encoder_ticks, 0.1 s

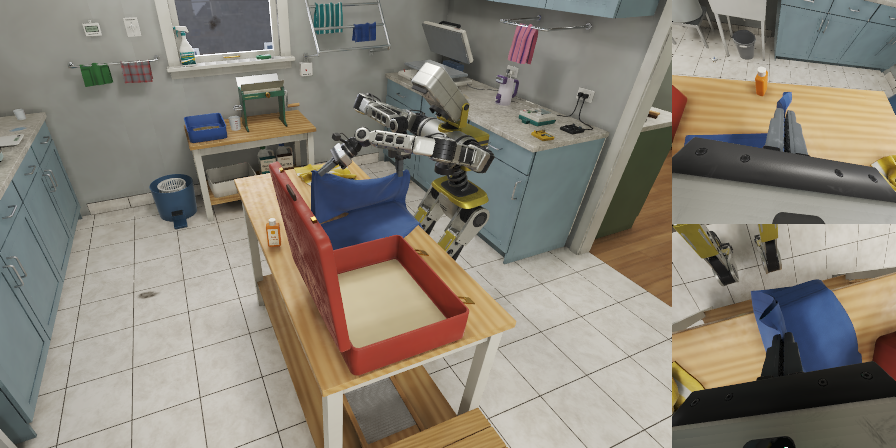R joints 113 17 -90 114 -68 77 -82, 306 38 1017, 1 19 -98, 2 98 19, 4. L joints 116 19 -108 72 -102 51 51, 674 62 1110, 77 -16 -61, -21 -98 -1, 4. Torso joints 357. Base. Camera 1186 1378 1818, -33 -76 -56, -92 40 -1
3337,2240,1028,3340,1270,2924,1113,4,3371,2264,816,2869,885,2624,2628,4,357,0,0,2048

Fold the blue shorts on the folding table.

3328,2206,1024,3317,1256,2908,1123,0,3376,2303,791,2890,893,2623,2623,6,357,0,0,2048
